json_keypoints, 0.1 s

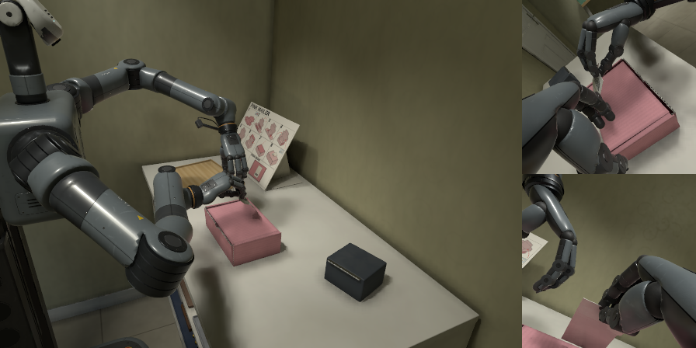R 526 -52 175, 76 22 -61, 64 -6 77, 0, tips 17 43 123, 24 54 124, 6 55 124, -13 51 119. L 553 82 171, 0 7 -100, -4 100 7, 50, tips 17 -14 124, 27 -80 125, 6 -80 125, -16 -80 121. Base. Camera 180 -947 681, 39 82 -42, 91 -42 3
{"right": {"points": [434.9, -78.4, 248.7, 519.7, -51.5, 167.5, 532.4, -52.7, 182.9], "thumb": [16.8, 42.6, 122.8], "index": [24.1, 53.9, 124.3], "middle": [5.6, 55.3, 124.5], "ring": [-12.9, 50.6, 119.5]}, "left": {"points": [553.3, 74.1, 291.0, 551.3, 117.2, 173.7, 554.2, 47.7, 168.9], "thumb": [17.0, -14.0, 123.9], "index": [26.6, -80.1, 124.9], "middle": [5.6, -80.4, 124.9], "ring": [-15.5, -79.9, 120.8]}, "base": [0.0, 0.0, 0.000]}

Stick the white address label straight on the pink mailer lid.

{"right": {"points": [430.8, -80.0, 228.7, 514.9, -52.2, 147.2, 527.7, -52.9, 162.6], "thumb": [19.6, 58.5, 116.3], "index": [23.1, 45.3, 120.6], "middle": [5.6, 49.4, 121.6], "ring": [-13.1, 50.6, 119.5]}, "left": {"points": [556.9, 44.9, 284.2, 554.5, 87.7, 166.8, 558.1, 18.4, 162.1], "thumb": [17.0, -13.8, 123.9], "index": [26.4, -80.3, 124.9], "middle": [5.6, -80.5, 124.9], "ring": [-15.6, -79.7, 120.8]}, "base": [0.1, 0.0, 0.000]}
